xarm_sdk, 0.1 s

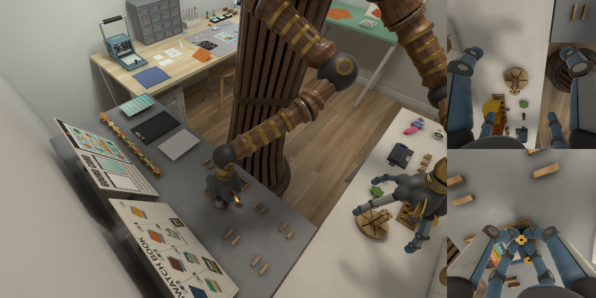R 531 -248 39, 0 1 -100, -30 -95 -1, 19, tips 0 -19 178, 19 0 178, 0 19 177, -19 0 178. L 661 285 213, 0 0 -100, 0 -100 0, 195, tips 0 110 179, 110 0 179, 0 -110 179, -110 0 179. Base. Camera 927 -275 859, -62 3 -78, 1 100 3
right.set_servo_cartesian([530.7, -247.6, 38.9, -179.6, -0.1, -17.4])
right.set_gripper_position(82)
right.move_thumb(0.0, -19.2, 178.3)
right.move_index(18.8, 0.3, 178.5)
right.move_middle(0.2, 19.1, 177.4)
right.move_ring(-19.3, -0.5, 178.4)
left.set_servo_cartesian([661.2, 284.5, 213.2, 179.9, 0.1, 0.0])
left.set_gripper_position(850)
left.move_thumb(0.0, 109.8, 178.8)
left.move_index(109.8, 0.0, 178.8)
left.move_middle(0.0, -109.8, 178.8)
left.move_ring(-109.8, 0.0, 178.8)
base.move(0.0, 0.0, 0.0)

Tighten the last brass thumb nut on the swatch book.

right.set_servo_cartesian([530.5, -247.3, 39.5, -179.7, -0.1, -44.4])
right.set_gripper_position(16)
right.move_thumb(0.0, -7.4, 172.7)
right.move_index(1.0, 2.8, 168.6)
right.move_middle(-0.9, 4.6, 168.9)
right.move_ring(-3.0, -2.3, 169.3)
left.set_servo_cartesian([661.0, 284.7, 213.1, 179.9, 0.1, 0.0])
base.move(-0.1, 0.0, 0.0)
